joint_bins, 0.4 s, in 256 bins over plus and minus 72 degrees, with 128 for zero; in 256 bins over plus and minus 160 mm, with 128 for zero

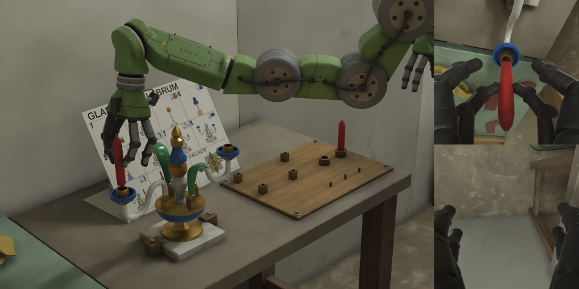R joints 36 -24 78 61 65 -153 -59, 390 -423 975, 0 0 -100, 6 100 0, 126, tips 18 -74 147, 18 74 147, -18 74 147, -18 -74 147. L joints 42 27 54 29 36 -130 12, 478 619 1045, -4 22 -97, -99 -17 1, 62, tips 19 39 147, 18 -39 147, -18 -15 148, -18 15 148. Torso joints 770. Base. Camera -709 1431 1692, 68 -62 -40, -68 -73 -3

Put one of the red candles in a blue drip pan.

128 128 128 128 128 128 128 255 128 128 128 128 128 128 128 128 128 128 128 128 128 128 128 128 128 128 128 125 128 128 128 128 128 128 128 128 128 128 128 128 128 128 128 128
